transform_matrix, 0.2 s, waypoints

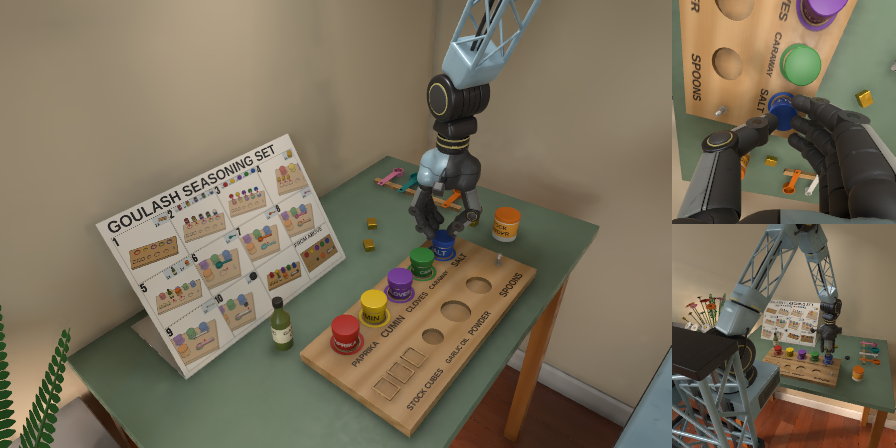R 611 -189 101, 0 1 -100, 95 33 0, 16, tips 0 -20 175, 30 18 178, 0 19 178, -30 18 178. Camera 166 518 686, 60 -55 -58, -70 -72 -5
matrix: -0.327 0.945 0.002 0.611 0.945 0.327 0.006 -0.189 0.005 0.004 -1.000 0.101; gripper: 0.016; thumb: 0.000 -0.020 0.175; index: 0.030 0.018 0.178; middle: 0.000 0.019 0.178; ring: -0.030 0.018 0.178

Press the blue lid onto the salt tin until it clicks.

matrix: -0.335 0.942 0.006 0.611 0.942 0.335 0.000 -0.195 -0.002 0.006 -1.000 0.098; gripper: 0.001; thumb: 0.000 -0.014 0.174; index: 0.030 0.014 0.176; middle: 0.000 0.014 0.176; ring: -0.030 0.014 0.177
